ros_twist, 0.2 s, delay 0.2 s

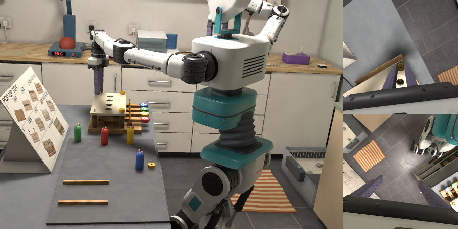R 346 -372 312, 0 0 -100, 0 100 0, 128. L 635 168 109, 0 0 -100, 38 -92 0, 23. Base. Camera -763 1410 693, 57 -75 -35, -78 -63 7

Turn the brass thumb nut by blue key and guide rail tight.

right_twist: {linear: {x: 0.000, y: 0.000, z: 0.000}, angular: {x: 0.00, y: 0.00, z: 0.00}}
right_gripper: {position: 0.128}
left_twist: {linear: {x: 0.000, y: 0.001, z: 0.005}, angular: {x: 0.00, y: 0.01, z: -2.26}}
left_gripper: {position: 0.000}
cmd_vel: {linear: {x: 0.000, y: 0.000}, angular: {z: 0.00}}
